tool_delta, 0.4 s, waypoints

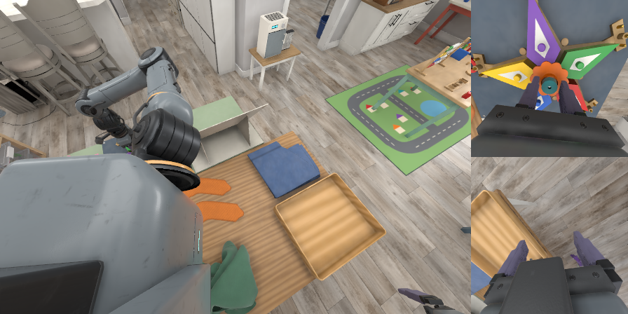R 478 559 -188, 14 99 3, 5 2 -100, 94. L -508 695 414, 0 100 0, -39 0 92, 40. Base. Head 86 63. Camera 781, 0 89 45, 100 0 0

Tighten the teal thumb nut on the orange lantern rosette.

R500500500 L500500499500500404500
